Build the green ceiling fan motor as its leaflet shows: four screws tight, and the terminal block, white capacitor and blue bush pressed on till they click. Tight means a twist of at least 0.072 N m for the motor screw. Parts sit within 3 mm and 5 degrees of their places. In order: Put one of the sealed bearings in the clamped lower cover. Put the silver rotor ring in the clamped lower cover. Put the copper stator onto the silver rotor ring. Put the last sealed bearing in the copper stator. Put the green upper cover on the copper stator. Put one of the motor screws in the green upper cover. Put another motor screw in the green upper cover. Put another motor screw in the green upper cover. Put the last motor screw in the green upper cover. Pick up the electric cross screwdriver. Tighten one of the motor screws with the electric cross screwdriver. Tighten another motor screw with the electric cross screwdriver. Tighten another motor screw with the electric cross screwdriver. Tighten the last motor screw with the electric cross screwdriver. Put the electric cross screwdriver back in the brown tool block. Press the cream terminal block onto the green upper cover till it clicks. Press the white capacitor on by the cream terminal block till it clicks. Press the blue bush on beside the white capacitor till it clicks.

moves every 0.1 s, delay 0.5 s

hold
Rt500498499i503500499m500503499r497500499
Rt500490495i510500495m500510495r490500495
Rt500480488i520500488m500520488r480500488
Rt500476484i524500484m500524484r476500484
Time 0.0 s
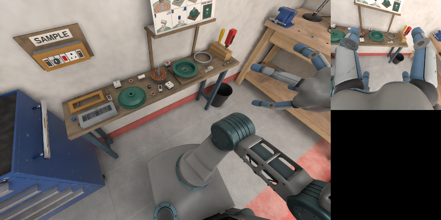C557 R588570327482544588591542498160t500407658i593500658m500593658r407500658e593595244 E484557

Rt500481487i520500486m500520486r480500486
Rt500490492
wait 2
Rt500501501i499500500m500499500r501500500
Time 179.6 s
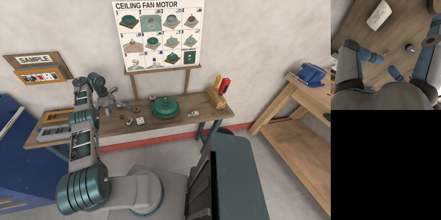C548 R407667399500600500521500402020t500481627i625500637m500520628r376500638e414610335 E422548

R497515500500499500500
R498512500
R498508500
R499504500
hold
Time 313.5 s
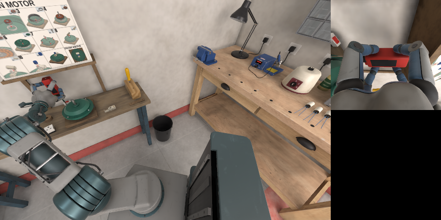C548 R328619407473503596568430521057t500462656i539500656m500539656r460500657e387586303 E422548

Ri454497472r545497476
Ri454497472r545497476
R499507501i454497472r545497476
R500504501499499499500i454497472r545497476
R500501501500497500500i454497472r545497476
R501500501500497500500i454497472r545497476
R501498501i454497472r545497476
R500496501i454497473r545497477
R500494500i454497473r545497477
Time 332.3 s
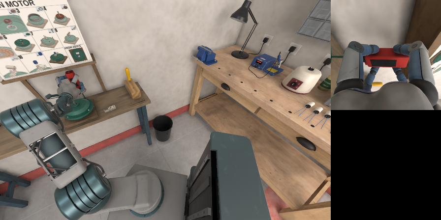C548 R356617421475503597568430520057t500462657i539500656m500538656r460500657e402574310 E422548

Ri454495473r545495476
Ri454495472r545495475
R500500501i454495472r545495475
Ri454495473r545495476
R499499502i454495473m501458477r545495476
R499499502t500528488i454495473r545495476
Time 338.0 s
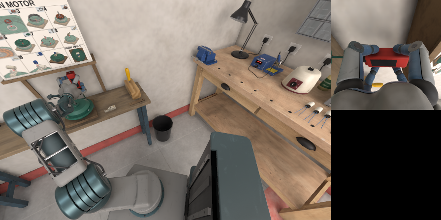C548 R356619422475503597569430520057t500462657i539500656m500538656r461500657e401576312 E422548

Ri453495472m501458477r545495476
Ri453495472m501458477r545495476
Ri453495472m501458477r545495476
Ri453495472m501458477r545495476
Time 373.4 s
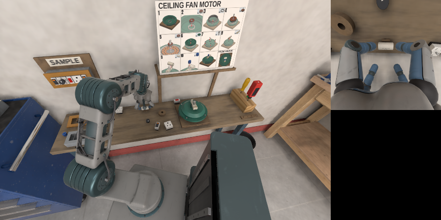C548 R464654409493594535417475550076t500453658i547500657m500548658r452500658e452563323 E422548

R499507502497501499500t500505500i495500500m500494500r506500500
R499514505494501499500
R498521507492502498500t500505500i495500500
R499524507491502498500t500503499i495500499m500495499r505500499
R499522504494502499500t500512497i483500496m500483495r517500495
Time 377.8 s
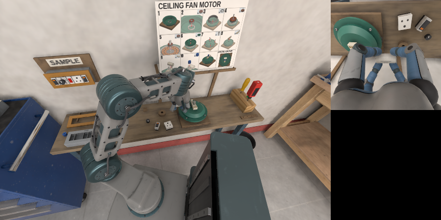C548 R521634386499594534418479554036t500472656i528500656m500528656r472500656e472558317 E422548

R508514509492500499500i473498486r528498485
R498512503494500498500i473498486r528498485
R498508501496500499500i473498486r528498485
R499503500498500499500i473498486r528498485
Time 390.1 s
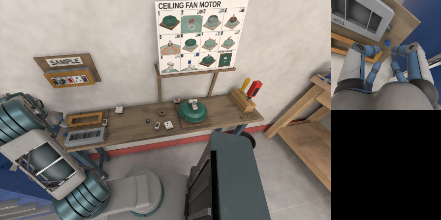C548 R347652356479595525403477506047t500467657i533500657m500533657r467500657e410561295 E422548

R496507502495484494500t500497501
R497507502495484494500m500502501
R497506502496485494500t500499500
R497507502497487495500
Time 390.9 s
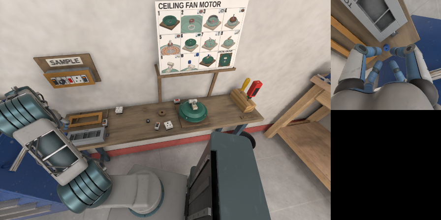C548 R345656357488599507406491468038t500471657i528500658m500528657r472500657e404567307 E422548

R501515500
R500515500
R500512500
R500509500
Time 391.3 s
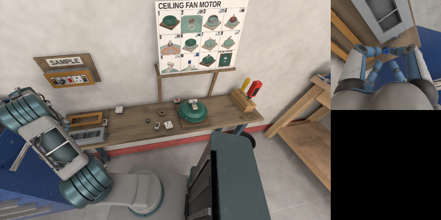C548 R344662357493600503410495457038t500471657i528500658m500529657r472500657e401571312 E422548

R500505500
R500502500
hold
Ri501500500
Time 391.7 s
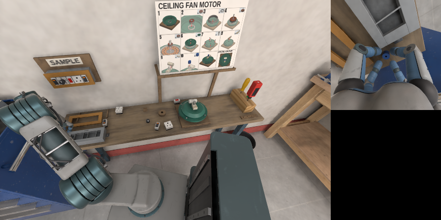C548 R344668357493600503410494458038t500471657i528500658m500529657r472500657e399573313 E422548

hold
Rt500505500i495500500m500495500r504500500
hold
Rm500495500r505500500
Rt500505500i495500500m500495500r505500500
Rt500505500i495500500m500495500r505500500
Rt500505500i495500500m500495500r505500500
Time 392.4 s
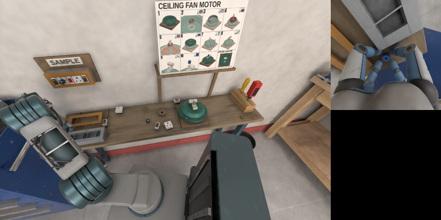C548 R344670357493600503410494458038t500472657i528500657m500528657r472500657e399574313 E422548

Rt500505500i495500500m500495500r505500500
Rt500505500i495500500m500498500r505500500
Rt500504498i494500497m500493497r506500497
Rt500510494i483500491m500482490r517500491
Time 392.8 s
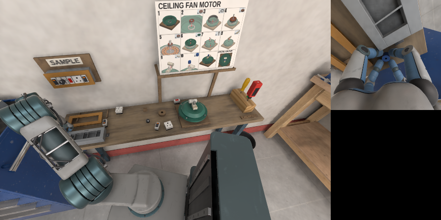C548 R344670357492600503410494458025t500478657i522500657m500522657r478500657e399574313 E422548

Rt500517490i473500483m500472483r527500483
Rt500518489i472500482m500471481r528500482
Rm500472482
hold
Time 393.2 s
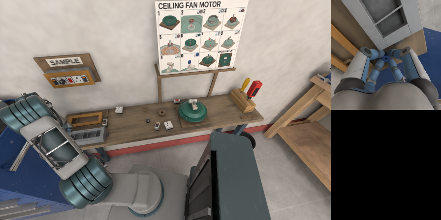C548 R344670357492600503410494458019t500482658i519500658m500520658r481500658e399574313 E422548

hold
R500488500
R500475500
R502464500
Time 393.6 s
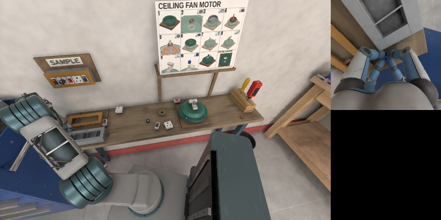C548 R344670357492600503410494458015t500483656i517500657m500518657r483500657e399574313 E422548

R506461501
R522467503501503500500
R540476505503506501500
R552484506504508501500
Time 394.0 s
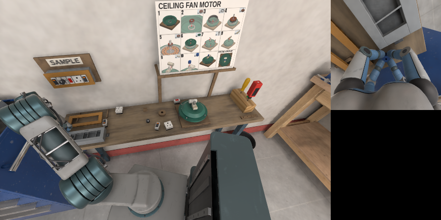C548 R344667357492600503410494458015t500483656i517500657m500518657r483500657e399573313 E422548

R556489507503508501500e531480480
R557493507503509501500
R558493507504509501500
R558493507504509500500
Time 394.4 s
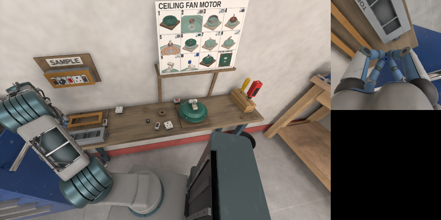C548 R351653358492600504408494460015t500483656i517500657m500518657r483500657e405566310 E422548

R557493508503508500500t500516491
R556493507503508501500
R557493508503509501500
R557493508503509501500
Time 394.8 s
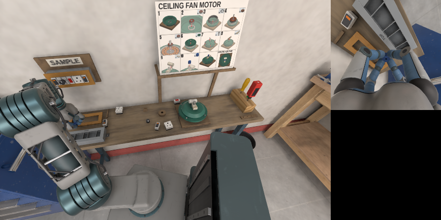C548 R374648361490599511404493471015t500483656i517500657m500518657r483500657e418557302 E422548

R557493508503508501500
R557494508503508500500
R556494509502509500500
R556494510501509500500
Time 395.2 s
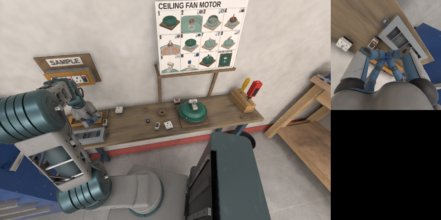C548 R397645365489598517402492483015t500483656i517500657m500518657r483500657e429552294 E422548

R557494510501509501500
R557495510501508501500i472501482r527501483
R556495511501508501500
R556495512500508501500
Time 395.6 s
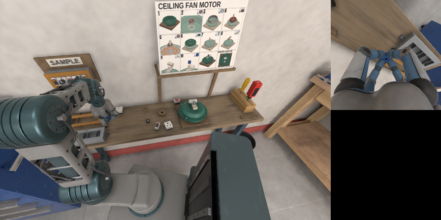C548 R421643368490597523401491494015t500483656i517500657m500518657r483500657e436549289 E422548

R556495512499509500500
R557495512499509500500
R557496512499509500500
R556496513499508501500
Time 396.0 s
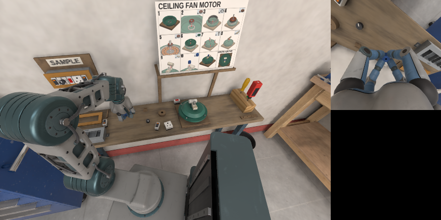C548 R445640372491596526401489506015t500483656i517500657m500518657r483500657e440548290 E422548

R556496514498508501500
R556497514498508501500
R556497514498508501500
R556497514498508501500
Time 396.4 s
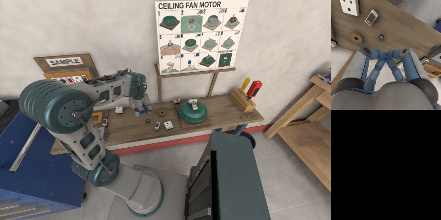C548 R469638377494596526402489519015t500483656i517500657m500518657r483500657e444549298 E422548

R556497515498509500500
R555497515497509500500
R555497515497508501500
R556497515498508501500e542516528
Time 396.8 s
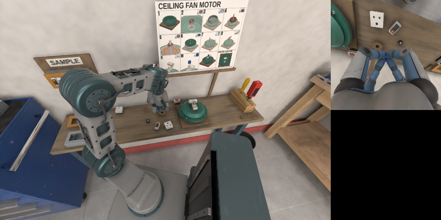C548 R492637383495597524405488530015t500483656i517500657m500518657r483500657e454550311 E422548

R556497515498508501500
R554497514498508501500
R552498514497508500500i472501481m501472482r527501482
R539501512496506500500
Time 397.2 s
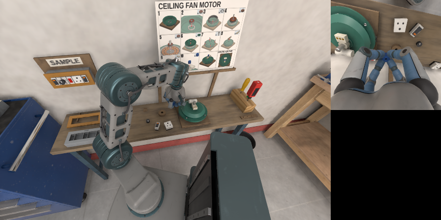C548 R515635389497598520410488542015t500483656i517500657m500518657r483500657e469553323 E422548

R523503509495503499500
R510503506495501499500
R503502504496501499500
R500501502
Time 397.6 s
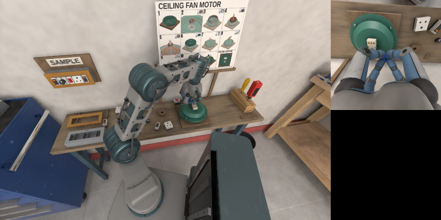C548 R538634395497599516416489552015t500483656i517500657m500518657r483500657e487559335 E422548

R499500500499500499500
Rt500515492i472501482m501472482r527501483
Ri472501482m501472482r527501483
Ri472501482r527501483
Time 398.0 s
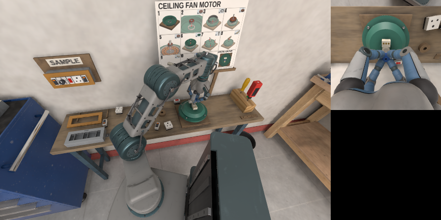C548 R547635398498600509418493557015t500483656i517500657m500518657r483500657e497564342 E422548

Ri472501482r527501483
Ri472501482r527501483
Ri472501482r527501483
Ri472501482r527501483
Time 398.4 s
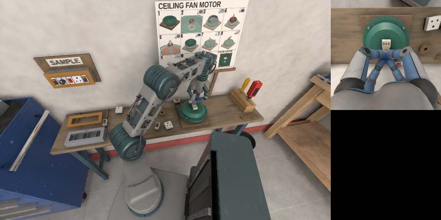C548 R547635398499600508418495557015t500483656i517500657m500518657r483500657e497565343 E422548

Ri472501482r527501483
Ri472501482r527501483
R500501500i472501482r527501483
R499503500i472501482r527501483
R499504500i472501481m501472482r527501482
R500504500i472501481m501472482r527501482
R501504500i472501481m501472482r527501482
R500504500i472501482m501472482r527501482
R500503500i472501482m501472482r527501483
Ri472501482m501472482r527501483
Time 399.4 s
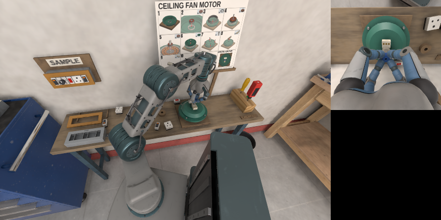C548 R547636398499600508418495557015t500483656i517500657m500518657r483500657e497565343 E422548

Ri472501482m501472482r527501483
Ri472501481m501472482r527501482
Ri472501481m501472482r527501482
R500500500i472501482m501472482r527501483
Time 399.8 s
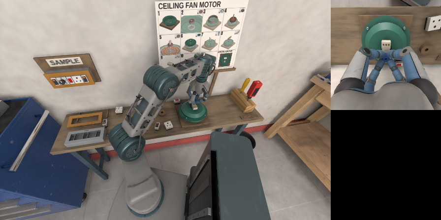C548 R547638399499600508418495557015t500483656i517500657m500518657r483500656e497566344 E422548

R500502500i472501482m501472482r527501483
R500504500i472501482m501472482r527501483
R500506500i472501481m501472482r527501482
R500506500i472501481m501472482r527501482
R500505500i472501482m501472482r527501483
R500506500i472501482m501472482r527501482
Ri472501482m501472482r527501482
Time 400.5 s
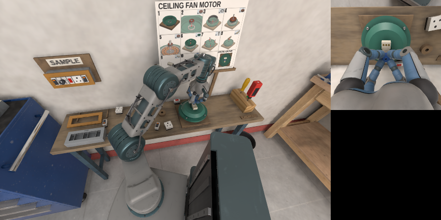C548 R547638399499600508418495557015t500483656i517500657m500518657r483500656e496566344 E422548

Ri472501482m501472482r527501482
Ri472501482m501472482r527501482
Ri472501482m501472482r527501482
Ri472501482m501472482r527501482
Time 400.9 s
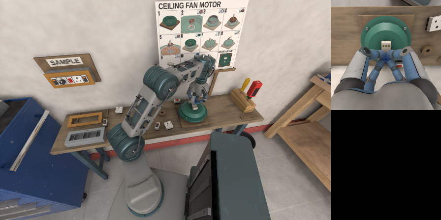C548 R547640399499600508418495557015t500483656i517500656m500518657r483500656e497566344 E422548

R500505500i472501482m501472482r527501482
R500503500i472501482m501472482r527502483
R500502500i472502482m501472482r527502483
R500501500i472502482m501472482r527502483
R500500500i472502482m501472482r527502483
R500499500i472502482m501472482r527502483
R500498500i472502482m501472482r527502483
Ri472502482m501472482r527502483
Ri472502482m501472482r527502483
Ri472502482m501472482r527502483
Ri472502482m501472482r527502483
Rt500511495i479501488m501478488r521501488
Rt500504498i492500496m500492496r507500496
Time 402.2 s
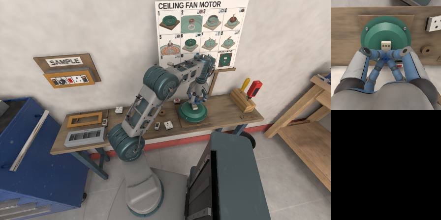C548 R547639398499600507418495557015t500483656i517500656m500518657r483500656e496566344 E422548

Rt500499500i501500500m500501500r499500500
Rt500497500i503500500m500503500r497500500
Rt500495500i505500500m500505500r495500500
Rt500487500i512500500m500512500r487500500
Rr489500500
Rt500493500m500508500
Rm500503500r497500500
Rt500500501r499500501
hold
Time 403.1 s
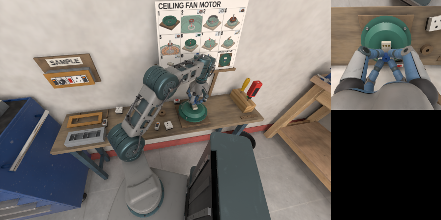C548 R547639399499600508418495557022t500480657i521500657m500521657r479500657e496566344 E422548

hold
hold
hold
R500493498504500501500t500488500i512500501m500512500r489500500
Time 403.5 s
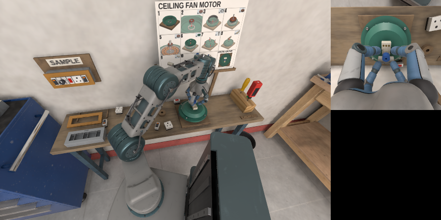C548 R547639398499600508418495557043t500469657i531500657m500531657r468500657e496566344 E422548

R498485495508500501500t500477500i523500501m500523500r477500500
R485480488511499499500i521500500
R468479482511498497500
R456480479510497497500
R454482477509497497500
R454485477508497499500
R452486477506496501500
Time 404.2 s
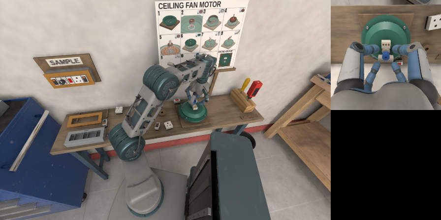C548 R547636398498599513418491557064t500458658i541500658m500541658r459500658e496564341 E422548

R454488477504494505500
R457490479503494507500
R465493483502495507500
R472495487502495506500
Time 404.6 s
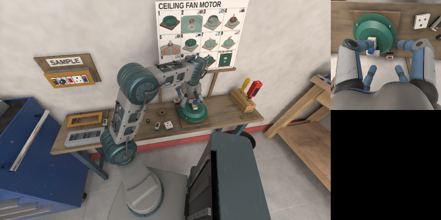C548 R532628390502596528416487552089t500446658i554500657m500554657r446500658e478555326 E422548

R482497491501496505500
R490498494
R496499497
hold
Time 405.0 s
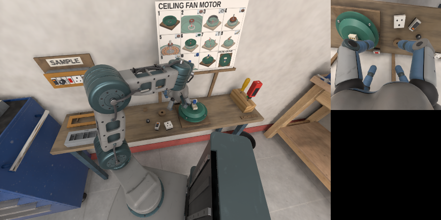C548 R512623381496593536413479545089t500446658i554500657m500554657r445500658e463550314 E422548

hold
hold
hold
hold
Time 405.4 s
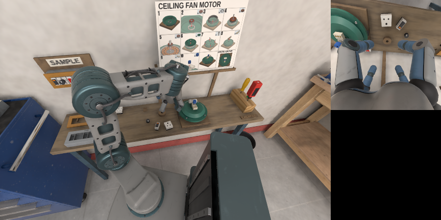C548 R503621377489592538412473540089t500446658i554500657m500554657r445500658e459549310 E422548

hold
hold
hold
hold
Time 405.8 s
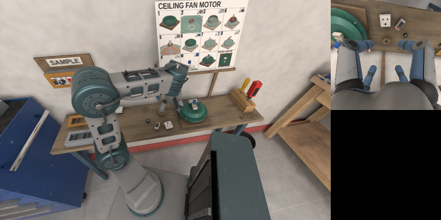C548 R503621377489592537412473540089t500446658i554500657m500554657r445500658e459549310 E422548

hold
hold
hold
hold
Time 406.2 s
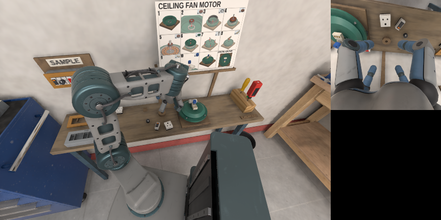C548 R503621377489592537412473540089t500446658i554500657m500554657r445500658e459549310 E422548

hold
hold
hold
hold
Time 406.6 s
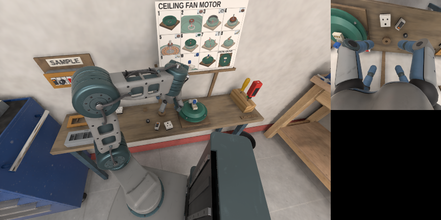C548 R503621377489592537412473540089t500446658i554500657m500554657r445500658e459549310 E422548

done
